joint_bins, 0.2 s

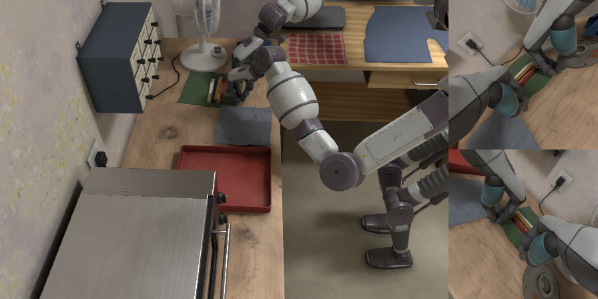R joints 82 59 -66 110 54 -57 31, 730 -248 856, 0 -1 -100, 93 36 0, 0, tips 20 55 151, 30 68 154, 5 64 154. L joints 72 13 -52 100 23 -84 36, 742 -116 850, 1 0 -100, -93 36 -1, 0, tips 20 -51 153, 30 -65 155, 6 -64 154. Torso joints 436. Base. Camera 677 1075 1855, 8 -67 -74, -100 -7 -4

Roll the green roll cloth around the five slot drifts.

128 128 128 128 128 128 128 0 128 125 129 128 130 129 128 130 129 128 128 128 128 128 128 128 0 128 128 128 129 127 128 128 127 128 128 128 128 128
